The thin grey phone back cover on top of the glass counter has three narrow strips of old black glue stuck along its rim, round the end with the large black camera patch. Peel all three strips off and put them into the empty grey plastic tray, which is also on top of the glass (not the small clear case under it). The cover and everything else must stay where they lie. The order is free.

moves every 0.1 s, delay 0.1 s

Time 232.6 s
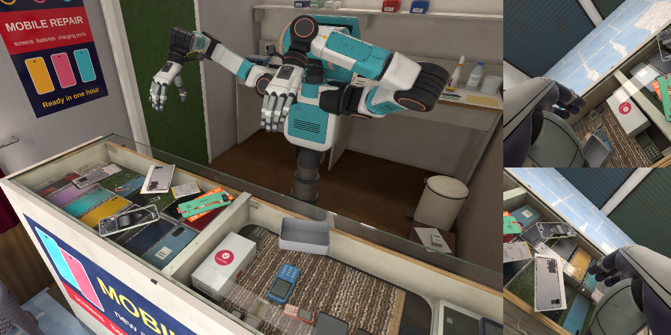C533 R429593497500600500448500415093t515490622i521603619m504605623r487605619l472601598e450564598 L515579431500600500552500585093t515510622i521397619m504395623r487394619l472398598e604558428

hold
Rm500499500
Ri498500500m500485501r500493502l500498501
Ri496500500m500461494r500464501l501481507
Ri495500500m501442477r501442485l504457503
Rm502449466r503439464l509440482
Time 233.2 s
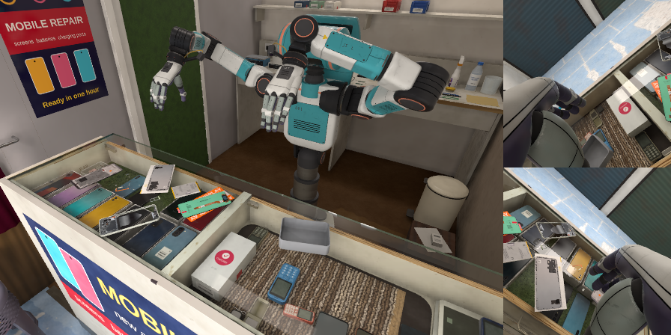C533 R429593497500600500448500415080t515490622i518603619m504567618r487571621l473582605e450564598 L515579431500600500552500585093t515510622i521397619m504395623r487394619l472398598e604558428

Rm502470470r504461462l509451467
Ri499500500r503484472
Rm501497493r501497489l503492483
Rm500499498r500499495l501499495
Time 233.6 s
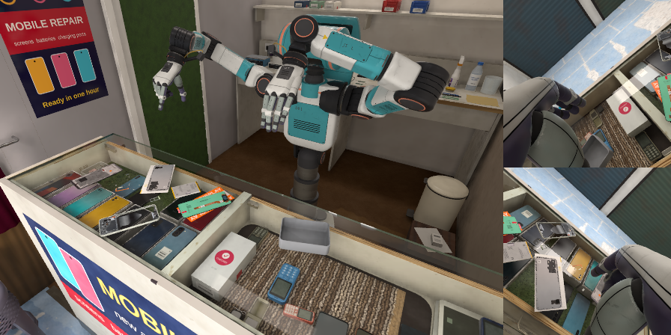C533 R429593497500600500448500415065t515490622i516603619m506537588r491532581l481533573e450564598 L515579431500600500552500585093t515510622i521397619m504395623r487394619l472398598e604558428

R500500501r500499497l501500498
R498500502
R495501503499501499500
R491503505498502498500e499508504
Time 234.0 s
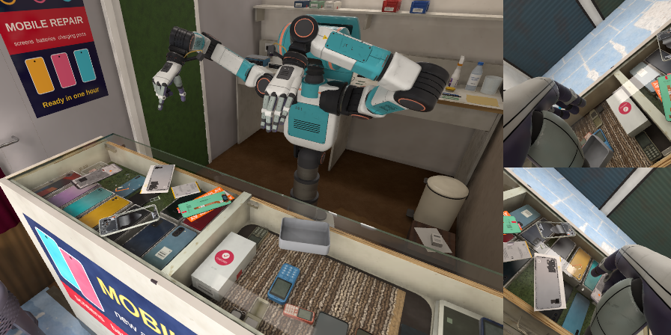C533 R427594498501600499447500415065t515490622i516603619m506536587r491532579l482533571e450566599 L515579431500600500552500585093t515510622i521397619m504395623r487394619l472398598e604558428

R488505508498503498500
R486507509498503497500 L501499501
R484509509498503496500e497518506
R482512509498504496500e497518504
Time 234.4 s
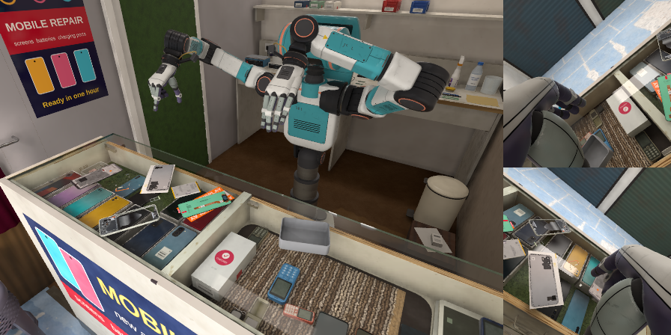C533 R421597501505600496443500418065t515490622i516603619m506536587r491532579l482533571e449573601 L515579431500600500552500585093t515510622i521397619m504395623r487394619l472398598e604558428

R482514507498503496500e495521502
R483517504498502495500e493526500
R484520501498501495500e492528497
R486522497499500495500e491529494
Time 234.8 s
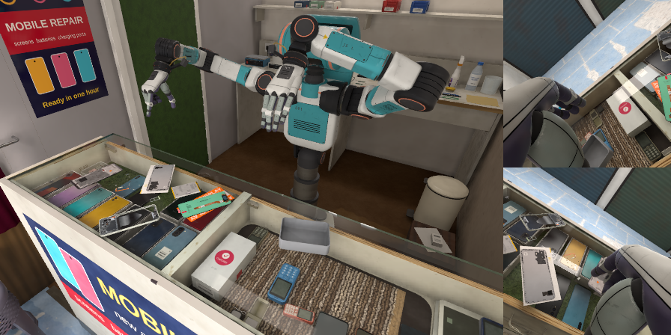C533 R414604503513599492441501420065t515490622i516603619m506536587r491532579l482533571e446584601 L515579431500600500552500585093t515510622i521397619m504395623r487394619l472398598e604558428

R489523492499499495500e489525488
R492523486500498495500e489524484
R495521482501497496500e488523479 L500500500
R497520478502496497500e488519477 Le500499501
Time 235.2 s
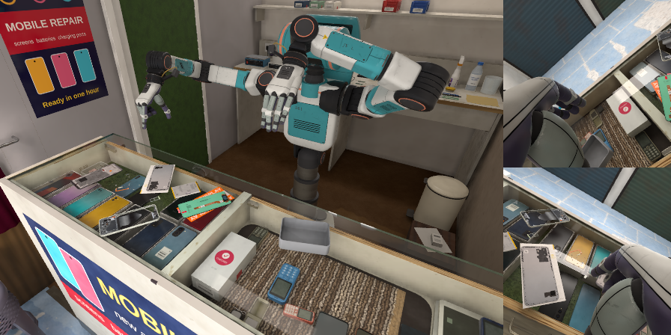C533 R410614498521598492443505418065t515490622i516603619m506536587r491532579l482533571e441595594 L515579431500600500552500585093t515510622i521397619m504395623r487394619l472398598e604557428

R500517475502494499500e488513474
R502514470503493500500e488509471
R503511470503493501500e489504469
R504507472504493502500e491502470
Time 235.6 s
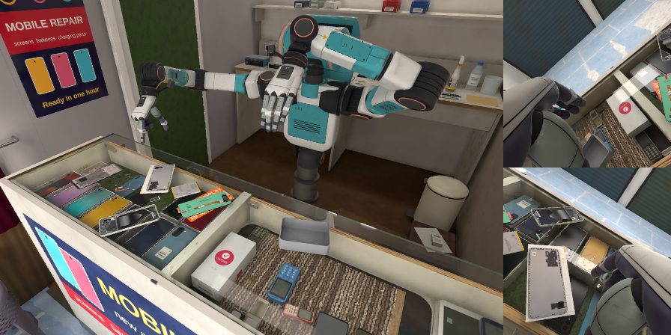C533 R411621486522598498452509413065t515490622i516603619m506536587r491532579l482533571e436599582 L515579431500600500552500585093t515510622i521397619m504395623r487394619l472398598e604557429

R505503474504494504500e493498473
R505500475504494505500e494492474
R504498478504494505500e495490475
R502497481504495505500e496490477
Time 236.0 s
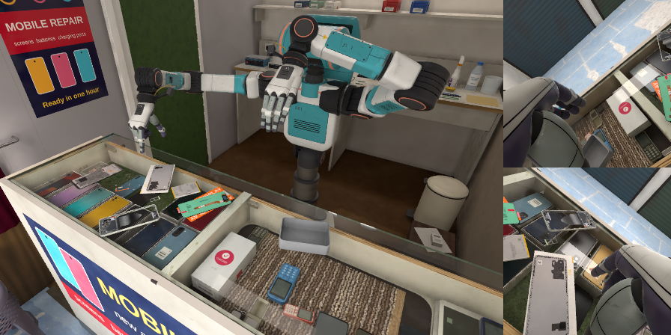C533 R412622475516599507460513409065t515490622i516603619m506536587r491532579l482533571e433596570 L515579431500600500552500585093t515510622i521397619m504395623r487394619l472398598e604557428

R502496485504496505500e498489483
R501494488504497505500e499489486
R501494490503498505500e499490487
R501496493502498504500e500495492
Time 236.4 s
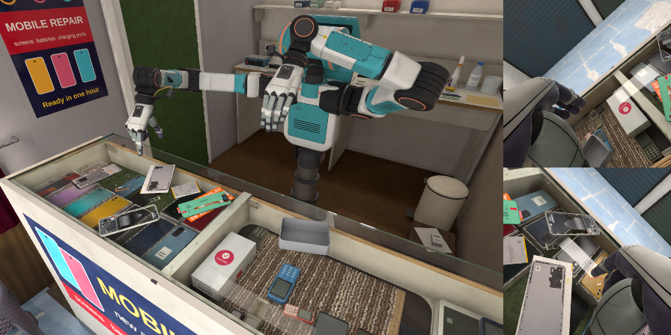C533 R412620469508599513463515408065t515490622i516603619m506536587r491532579l482533571e432592563 L515579431500600500552500585093t515510622i521397619m504395623r487394619l472398598e604557429

R500497496e500497496
R500498498e500498498
Re500499500
hold
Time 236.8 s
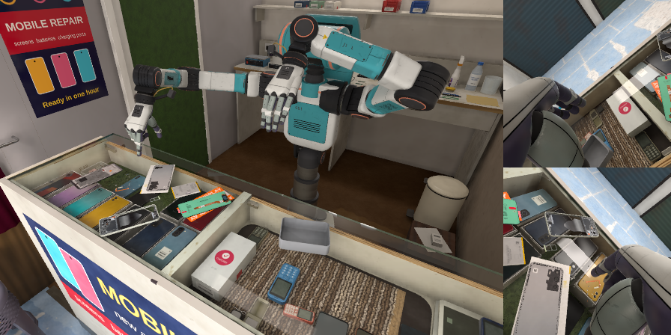C533 R412619468506599514464516408065t515490622i516603619m506536587r491532579l482533571e432591561 L515579431500600500552500585093t515510622i521397619m504395623r487394619l472398598e604557428

hold
hold
hold
R501511500501500501500t500501500i500499500 L512500495500499500500
R501522501t500505500i500496501 L526499489500498500500
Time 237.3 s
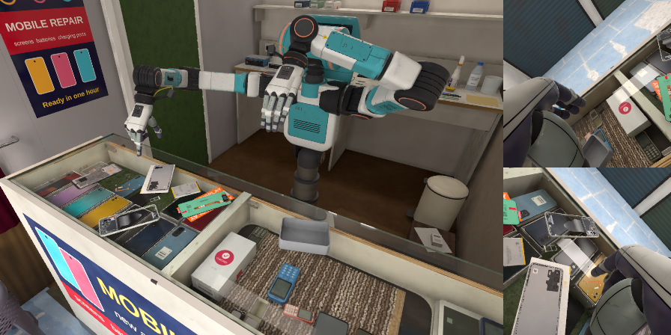C533 R412621468506599515464516408065t515490622i516603619m506536587r491532579l482533571e432591561 L517579430500600500552500586093t515510622i521397619m504395623r487394619l472398598e606558428

R501523501t500508500i500493502 L538499483500497500500
R501518500t500510500i500491503 L544499481500496500500
R500510500t500510499i499491502 L546500480500495500500
Rt500510494i499490495 L547499479500495500500
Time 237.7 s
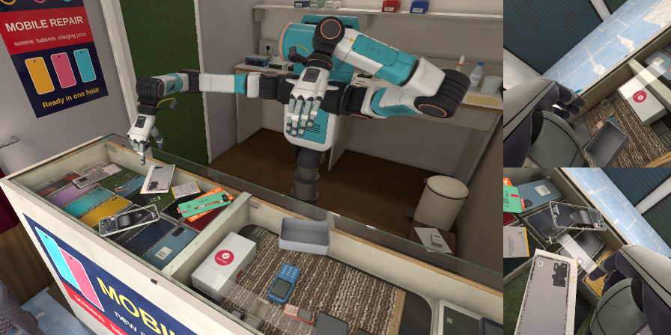C533 R412629468505599515464516408049t515501622i515593621m506536587r491532579l482533571e432594563 L535579422499600500546500589093t515510622i521397619m504395623r487394619l472398598e622563428

R500499501t500511488i500489489 L547499479500496499500
Rt500510487i501489484 L547499479500496499500e539512511
Rt501510490i502490488 L547499479500495500500
Rt501510493i501490493 L547499480500495500500
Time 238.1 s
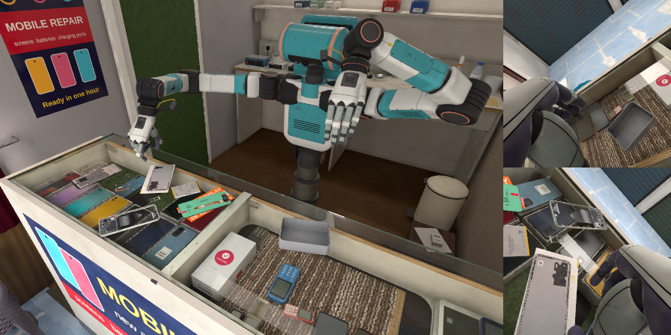C533 R412629468505599515464516408028t516514609i516579607m506536587r491532579l482533571e432594563 L556579412499600500540500592093t515510622i521397619m504395623r487394619l472398598e640570433

Rt501510495i501490498 L547500479500496499500
Rt501510497i501490499 L547500479500496499500
Rt501510499i501490500 L547499479500495500500
Rt501510500 L547499479500495500500
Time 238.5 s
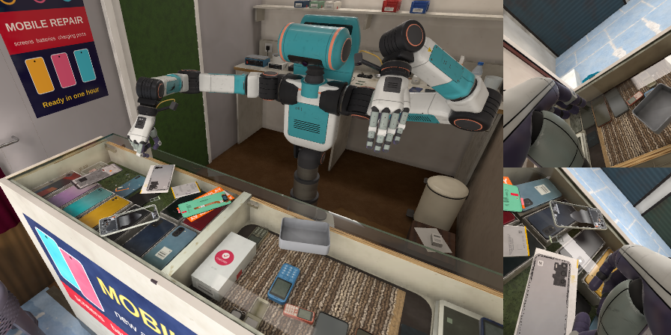C533 R412629468505599515464516408010t517527604i518567605m506536587r491532579l482533571e432594563 L577579403500600500534500594093t515510622i521397619m504395623r487394619l472398598e653577439

Rt501508500i501495500 L547499479500496500500
Rt500502500i500499499 L546499480500496500500
Rt500496499i501496498m500500498r500499498l501500499 L546499480500495499500
Rt500495500i500498500m500501500r500500499l501500500 L547499479499495499500
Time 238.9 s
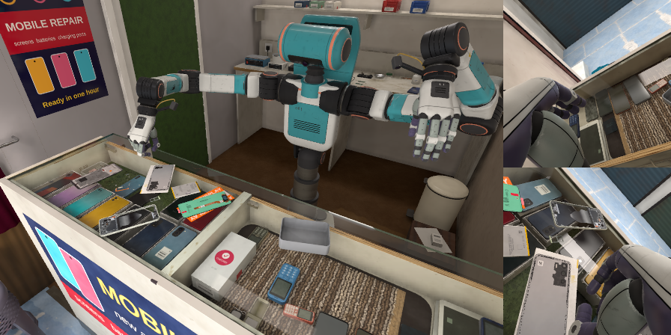C533 R412629468505599515464516408002t518532604i518563604m506536587r491531579l482533570e432594563 L597579393500600501528500596093t515510622i521397619m504395623r487394619l472398598e662583445

Rt500500499i500498500m500500501 L547500479499496500500
Rt500504500m500500501l500500501 L546500480500496500500
L540499482500496499500
Rt500501500i500497499 L532499486500497499500
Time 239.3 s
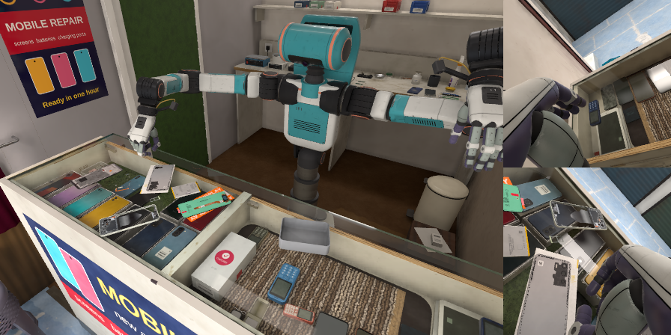C533 R412629468505599515464516408001t518533604i518561604m506536587r491532579l482532570e432594563 L617579384500600500522500598093t515510622i521397619m504395623r487394619l472398598e666586449

Rt500504498i501494497m500499497r500499496l501500498 L518499492
Rt500502500i500501500m500500499r500500499l501500500 L506500498499499500500
Ri500502501m500500501l500500501
Rr500500501
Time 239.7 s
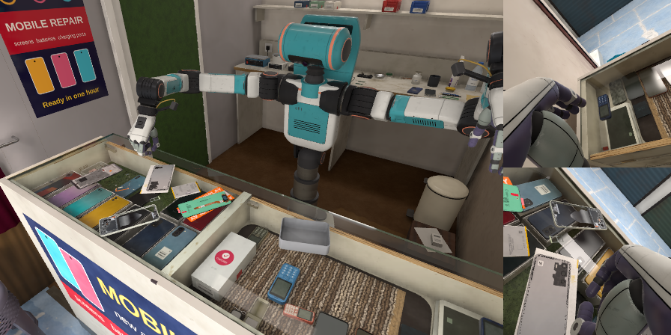C533 R412629468505599515464516408000t518536603i519560604m506536586r491531578l482532570e432594563 L622579382500600500520500598093t515510622i521397619m504395623r487394619l472398598e667587450

Rm500500501
hold
R500502500500504500500t500503500i500497499
R500506499500511500500t500502499m500500499r500500499l501500500
R499509499500515500500t500501500i500499500m500501500
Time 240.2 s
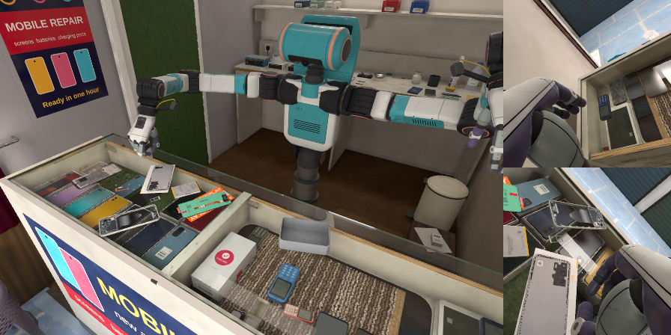C533 R412630468506599515459516410000t518537604i519559604m506536587r491531578l481532571e432594563 L622579382500600500520500598093t515510622i521397619m504395623r487394619l472398598e667587450

R499510498500517500500i500499500m500501500
R499510498500517500500t500504498i501496497m500499498r500499497l501500498
R499509499500517501500t500501501i500499500m500499500r500500499l500501501
R499509499500517501500t500503499i500497499m500499499l500501500
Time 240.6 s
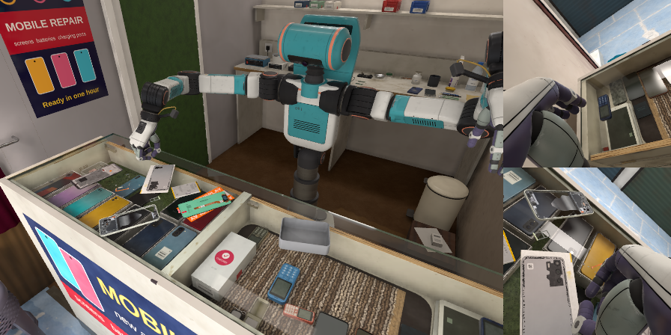C533 R411634467510599513438516423000t518539603i519556602m506536586r491531577l482532569e432595561 L621579382500600500520500598093t515510622i521397619m504395623r487394619l472398598e667587450

R501509500500517500500t500499501i500502501m500501501r500500501l500501502e500499496
R500509499500517500500
R498509499500517500500i500502501 L498500498
R498510499500518500500
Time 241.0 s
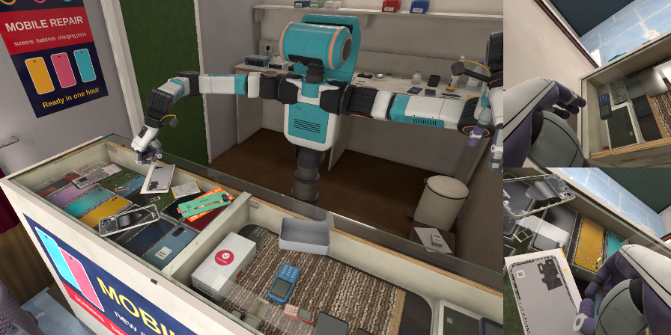C533 R412639466512599510420516442000t518539604i519557603m506536586r491531578l482533570e432595558 L622579383500600500520500598093t515510622i521397619m504395623r487394619l472398598e668587450

R499509499500517501500
R499509500500517501500
R499509499500517500500
R500510496500517500500
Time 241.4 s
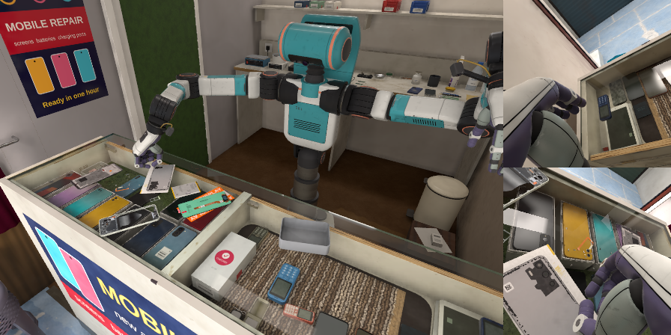C533 R411643466514599506407515466000t518539604i519558604m506537586r491531579l482533571e432597554 L622579382500600500520500598093t515510622i521397619m504395623r487394619l472398598e667587450

R500510497500517500500 L500500500
R500510499500517500500e501500488
R499509499500517500500
R499506498500513501500
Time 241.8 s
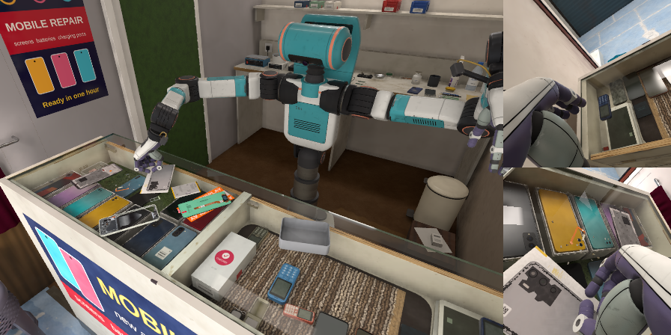C533 R411647465515599502402516491000t518539604i519558604m506537586r491531579l482533571e433598549 L622579382500600500520500598093t515510622i521397619m504395623r487394619l472398598e668586450

L501500500
hold
hold
hold
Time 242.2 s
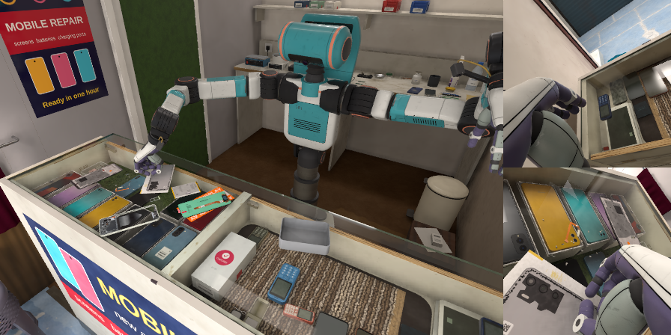C533 R410649464515599501401515499000t518539604i519558604m506537586r491531579l482533571e433598547 L622579382500600500520500598093t515510622i521397619m504395623r487394619l472398598e668587450

R501500500
R500501500
R499505501
R499508500
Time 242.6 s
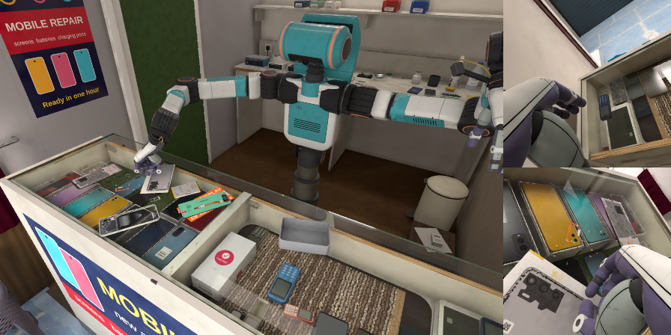C533 R410649464515599501401515499000t518539604i519558604m506537586r491531579l482533571e433598547 L622579382500600500520500598093t515510622i521397619m504395623r487394619l472398598e668586450

R499506500
hold
hold
hold
hold
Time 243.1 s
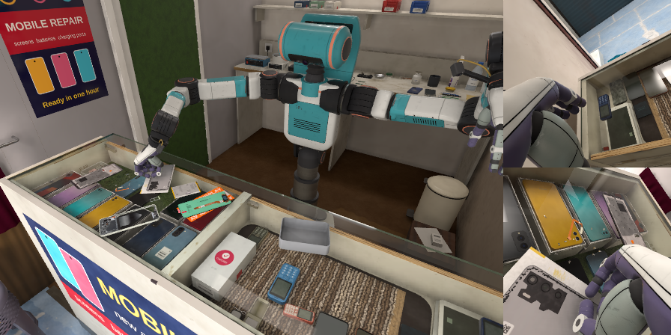C533 R410651464515599501401515499000t518539604i519558604m506537586r491531579l482533571e433599547 L622579382500600500520500598093t515510622i521397619m504395623r487394619l472398598e668586450

R500502500
R500504500
R501504500
hold
hold
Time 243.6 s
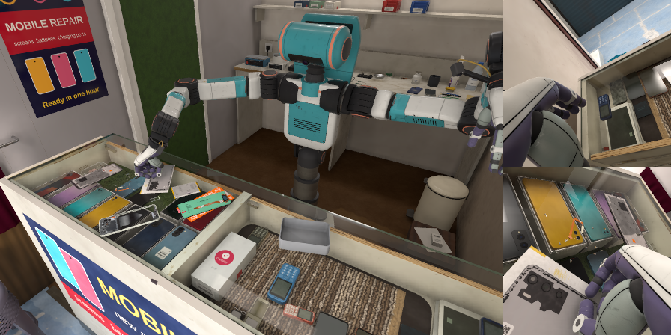C533 R410652464515599501401515499000t518539603i519557603m506537586r491531579l482533571e433600547 L622579382500600500520500598093t515510622i521397619m504395623r487394619l472398598e668586450

R500501501i499501501
Rt500501500i500499500
R500502500t500505501i500496500
hold
Rt500503501i500501501
R501503501
hold
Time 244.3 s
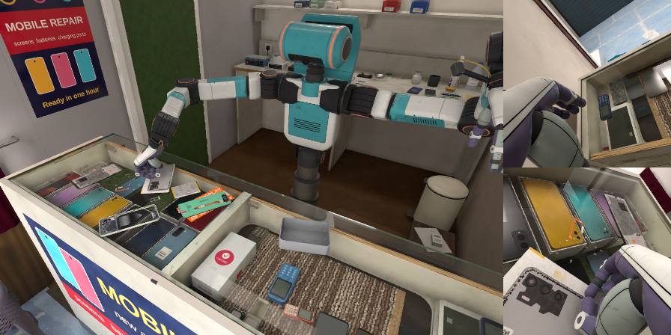C533 R410652464515599501401515499000t517543604i519556603m506537586r491531579l482533571e433600547 L622579382500600500520500598093t515510622i521397619m504395623r487394619l472398598e668586450

hold
Rt500498500i500496498m500499499r500500498l501500499
Rt501502497i501493496m500498496r500499496l501499496
Rt502505496i502491494l502499496
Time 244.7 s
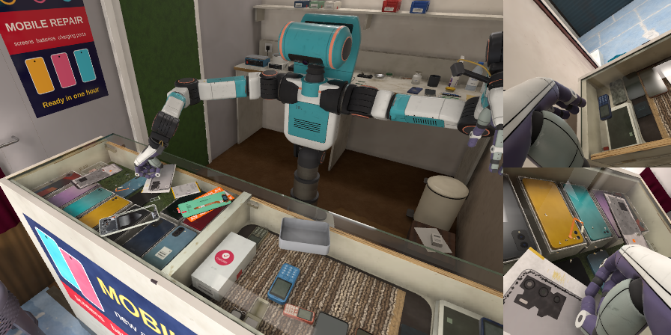C533 R410652464515599501401515499000t517543602i519555603m506536586r491531578l482532570e433600547 L622579382500600500520500598093t515510622i521397619m504395623r487394619l472398598e668587450

Ri502492495m500498496r500499496l502499496
Rt501506497m500498496r500499496l502500496
Rm500498496r500499496l501499496
R500501500t501507497m500499496r500499496l501499496
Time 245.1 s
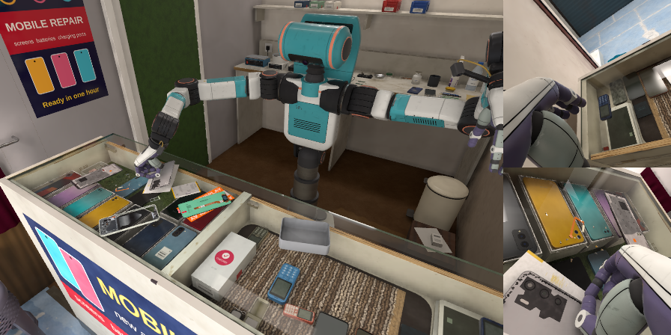C533 R410653464515599501401515499000t518543601i520553601m507534581r492530573l483531564e433600547 L622579382500600500520500598093t515510622i521397619m504395623r487394619l472398598e668587450

Rm500499496r500499496l500499496
Rm500499496r500499496
Rm500499496r500499496l500500497
Rm500499496r500499496
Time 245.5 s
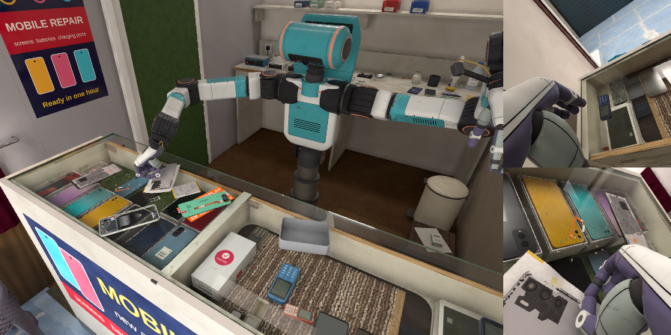C533 R410653464515599501401515499000t517543602i520553601m507532576r492529569l483530560e433600547 L622579382500600500520500598093t515510622i521397619m504395623r487394619l472398598e668587450

Rm500500496r500500496l501501498
hold
R500498500m500500497r500500497
R500496500500500501500m500500498r500500497
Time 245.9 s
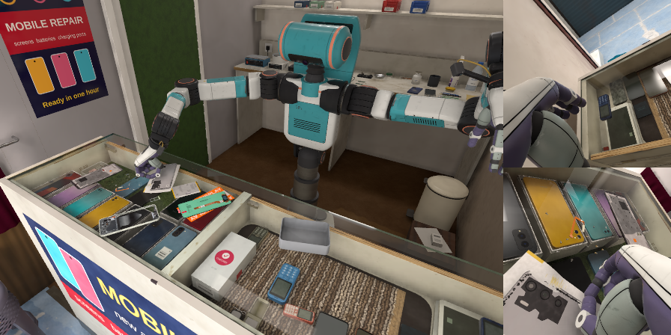C533 R410653464515599501401515499000t517543602i520553601m507532572r492528566l484531557e433600547 L622579382500600500520500598093t515510622i521397619m504395623r487394619l472398598e668587450

R500496500500500507500
R501497501500500515500
R502499501499500518500
R502499500499500517500l500500501
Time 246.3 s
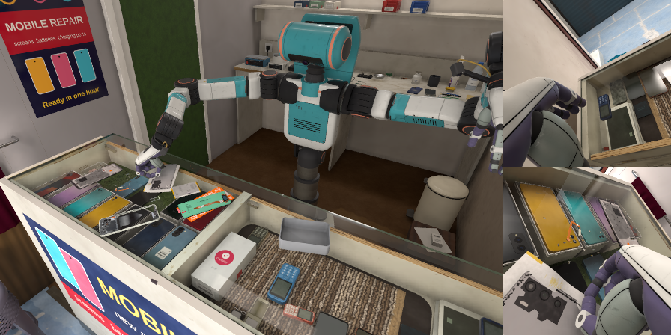C533 R410652464500600501400500499000t517543602i520553602m507532570r492528565l484531556e433600547 L622579382500600500520500598093t515510622i521397619m504395623r487394619l472398598e668587450

R501497500500500510500
R500495500
R499493501500500497500
R499492501500500493500
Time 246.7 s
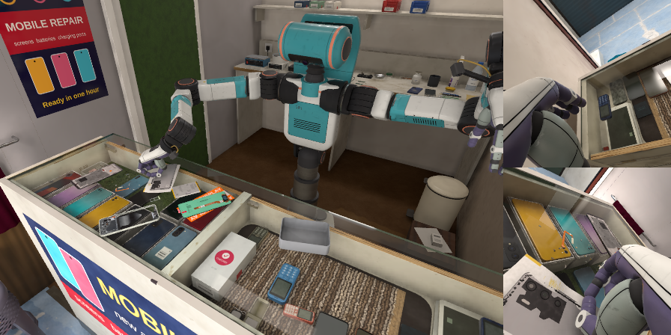C533 R410650464488599500401488499000t517543602i520553602m507532570r492528564l483531556e433600547 L622579382500600500520500598093t515510622i521397619m504395623r487394619l472398598e668587450

R500494500
R501497500500500498500t501505498i501494497m500500499r500500497l500500499
Rt500499501i500499500m500499498l500500498
Rt500498501i500501500m500500501r500501499l501500502
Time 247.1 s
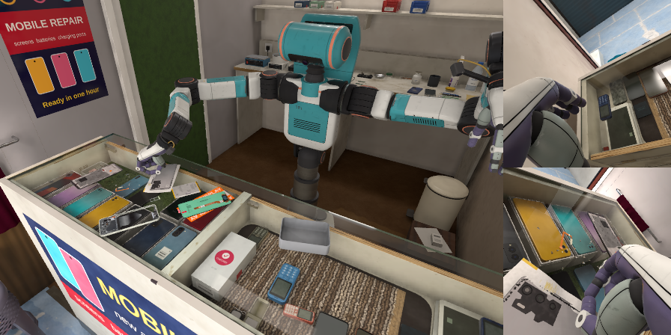C533 R410648464494600500400494499000t517543602i520553602m507532570r492528563l483531556e433599547 L622579382500600500520500598093t515510622i521397619m504395623r487394619l472398598e668587450

R500500499m500500503r499501501l500500502
R502500495500499496500t500499500i500501499m500502505r499500503l500501504
R504501491500497493500t500498500i500503500m500503512r499501509l500501509e500496494
R505501490500497492500t500497501i499504501m500502508r500501507l500500511 Le499500500
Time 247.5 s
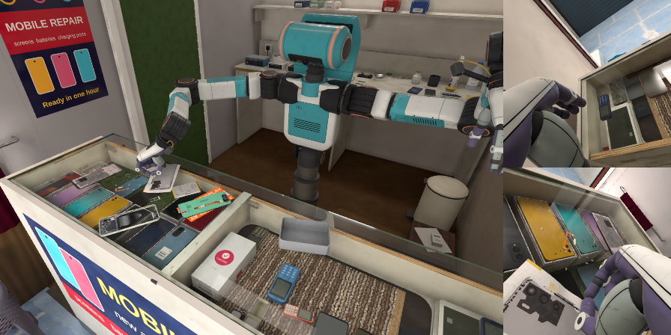C533 R411649462500600500400500497000t517541603i520555602m507533575r492529567l483532559e433598546 L622579382500600500520500598093t515510622i521397619m504395623r487394619l472398598e667587450

R504502491500498493500m499503511r500501505l500501510
R502503494500498494500m499502507r500501503
R501505497501498495500r500501503l500500504
R500503499r500501503l500501503
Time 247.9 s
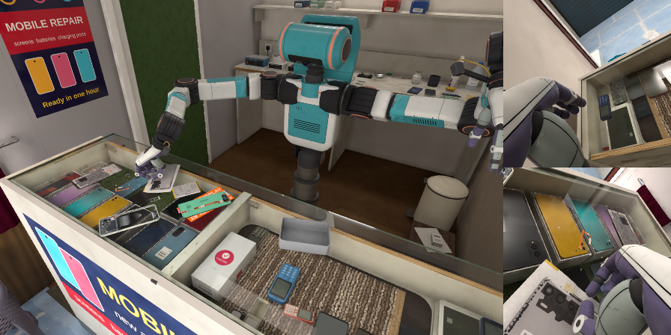C533 R412650459509600501401509494000t517538604i519559603m506536586r492531575l482532568e433598543 L622579382500600500520500598093t515510622i521397619m504395623r487394619l472398598e668587450

Rr500501503
hold
hold
R501502500
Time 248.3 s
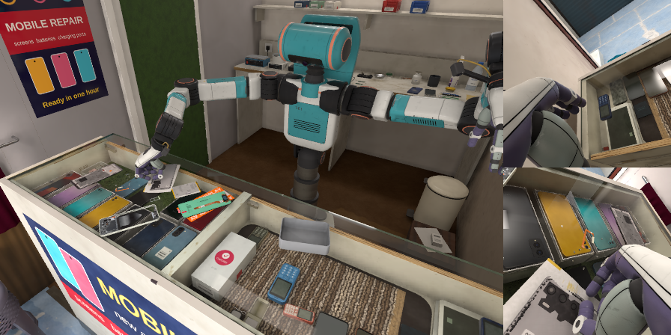C533 R412651459510600502401510493000t517538604i519559603m506536586r492532578l482533570e433598543 L622579382500600500520500598093t515510622i521397619m504395623r487394619l472398598e668587450

R501505500
R500505501
R500504501
hold
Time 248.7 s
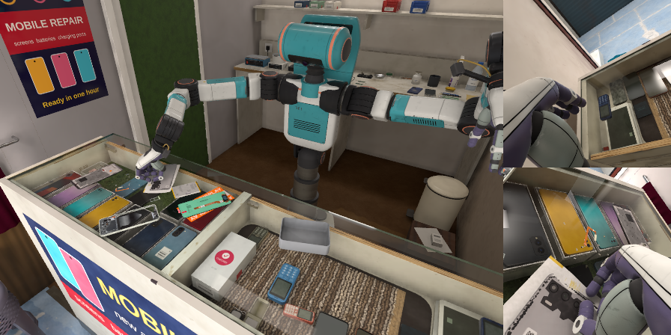C533 R412652459510600501401510494000t517538604i519558603m506536586r492532578l482533570e433599543 L622579382500600500520500598093t515510622i521397619m504395623r487394619l472398598e668587450

hold
Rt501500501i500500501
Ri500499501
R500502500
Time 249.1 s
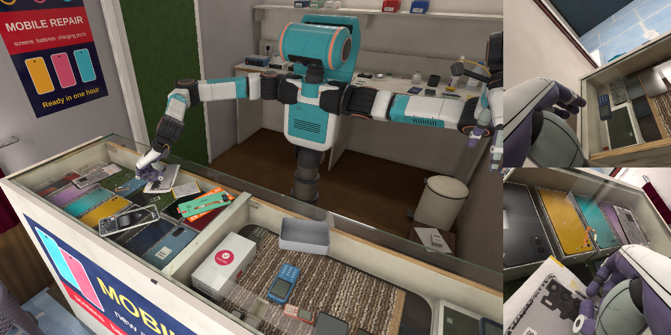C533 R412652459510600501401510494000t518539604i519558603m506536586r492532578l482533570e433599543 L622579382500600500520500598093t515510622i521397619m504395623r487394619l472398598e668587450

Ri500499501
R500503500
hold
hold
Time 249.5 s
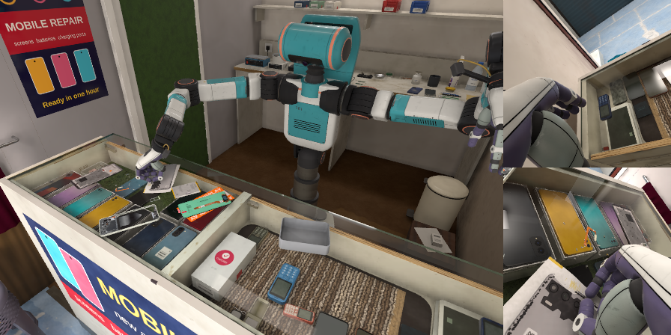C533 R412652459509600501401510494000t518539603i519556603m506536586r492532578l482533570e433599543 L622579382500600500520500598093t515510622i521397619m504395623r487394619l472398598e668587450

Rt500498502
hold
Ri499501502
R501504501t500501501i500497500
Rt500503501i501496499
R501505501t500503501i501498500
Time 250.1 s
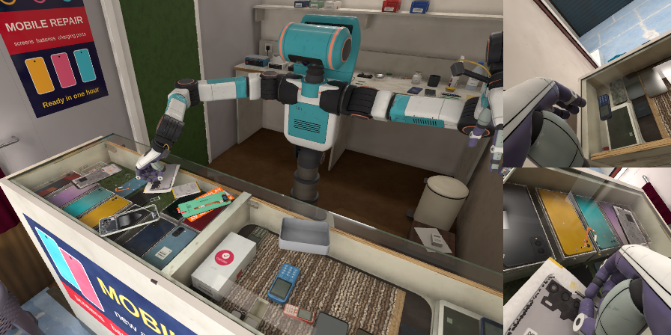C533 R412652459509600501401509493000t518540603i519555603m506536586r492532578l482533570e433599543 L622579382500600500520500598093t515510622i521397619m504395623r487394619l472398598e668587450

Ri500500499
Rt500502501
hold
Rt500498500i500498499
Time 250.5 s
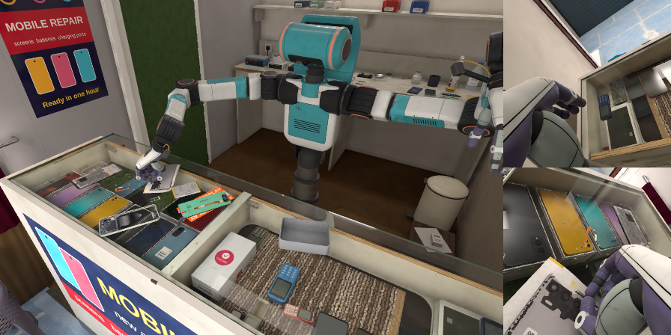C533 R412653459509600501401509493000t517543603i519556603m506536586r492532578l482533570e433599543 L622579382500600500520500598093t515510622i521397619m504395623r487394619l472398598e668587450

Rt501500499i501496498m500499498r500499497l501499498
Rm500499496r500499496l501499497
Rm500498496r500499496l501499496
Rm500499496r500499496
